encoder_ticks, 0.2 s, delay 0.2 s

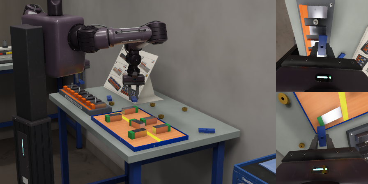R joints 97 41 -114 112 -71 -2 106, 418 -159 66, 0 0 -100, -81 58 0, 26. L joints 112 59 -127 120 -68 0 37, 396 261 86, 0 -1 -100, 94 -35 0, 26. Torso joints 790. Base. Camera -1169 -1710 744, 69 66 -28, 69 -72 0
3155,2512,756,3327,1246,2022,3252,26,3318,2721,601,3415,1271,2052,2470,26,790,0,0,2048

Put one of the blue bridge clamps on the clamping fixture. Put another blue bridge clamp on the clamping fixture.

3149,2305,800,3332,1233,2034,3364,15,3370,2855,563,3382,1226,2050,2347,15,788,0,0,2048
